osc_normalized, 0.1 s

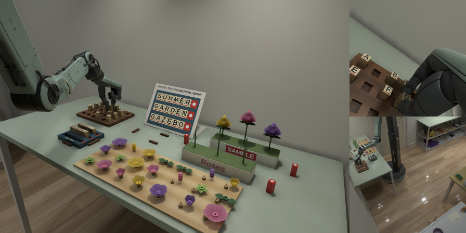R 299 577 60, 2 2 -100, 76 65 3, 1, tips 19 41 149, 21 70 150, 8 52 83, -13 48 73. Camera 351 -544 445, 22 90 -38, 97 -23 3

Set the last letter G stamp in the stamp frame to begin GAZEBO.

[0.000, 0.000, 0.054, 0.000, 0.000, 0.000, 1.00, 0.000, 0.000, 0.000, 0.000, 0.000, 0.000, 0.000, 0.000, 0.000, 0.000, 0.000, 0.000]
